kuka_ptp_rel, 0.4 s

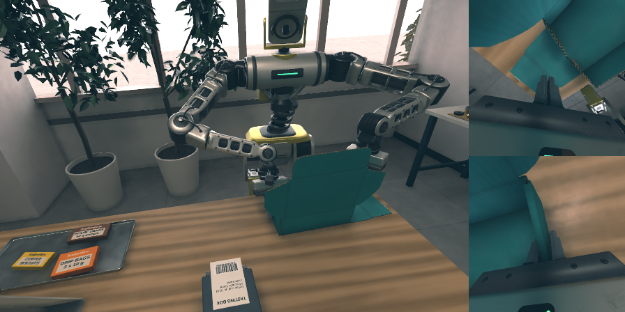R joints 62 36 -101 112 -147 70 84, 407 -100 25, 41 5 -91, 10 -99 -1, 15. L joints 72 53 -92 117 -107 81 17, 370 196 101, 1 0 -100, -75 -66 0, 3. Torso joints 467. Base. Camera 1007 -224 584, -88 1 -48, 4 100 -6

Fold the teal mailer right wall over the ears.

R: PTP_REL {A1 0.98, A2 0.65, A3 0.85, A4 2.00, A5 1.23, A6 1.56, A7 -0.38}
L: PTP_REL {A1 -2.96, A2 12.65, A3 -0.21, A4 -0.62, A5 -0.04, A6 -5.50, A7 24.21}
L: GRIP(0.0)
